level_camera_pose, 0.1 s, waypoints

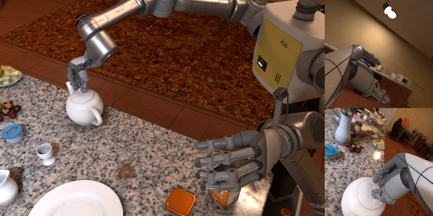R -306 605 814, -13 99 -2, -77 -9 63, 16, tips 16 34 134, 26 65 135, 6 68 136, -11 61 131. L 72 384 317, -99 16 4, 11 42 90, 85, tips 11 -4 137, 25 -104 137, 6 -107 136, -11 -111 131. Camera 764, 0 66 75, 100 1 0
R424651454487599498423491563016t500500500i500500500m500500500r500500500 L518596329401516504511542590085t500500500i500500500m500500500r500500500

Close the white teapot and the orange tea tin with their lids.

R430640459485599497423491563040t498487500i500515500m501512499r500515500 L508603333406531516534571562102t498512497i500493498m500497499
